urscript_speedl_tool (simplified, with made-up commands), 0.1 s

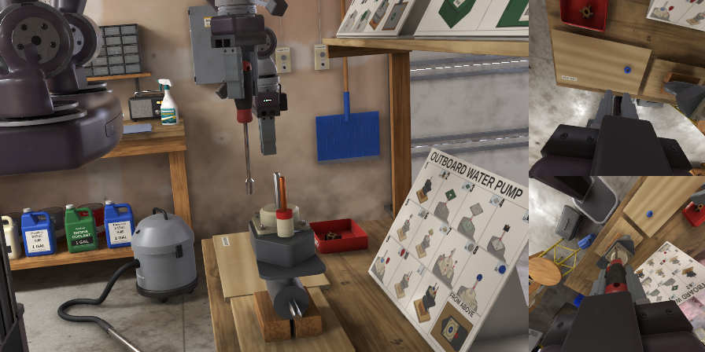R -43 98 1053, -1 100 -1, 52 1 85, 32. L -9 249 1306, 1 100 0, 14 0 -99, 19. Base. Camera 533, -2 23 97, 100 7 0

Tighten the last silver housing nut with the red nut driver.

right: speedl(in_tool([0.000, 0.003, 0.044, 0.01, -0.02, -1.37]), a=5)
right: rq_move(255)
left: speedl(in_tool([0.000, 0.000, 0.000, 0.00, 0.00, 0.00]), a=5)
left: rq_move(204)
set_base([0.000, 0.000, 0.00])
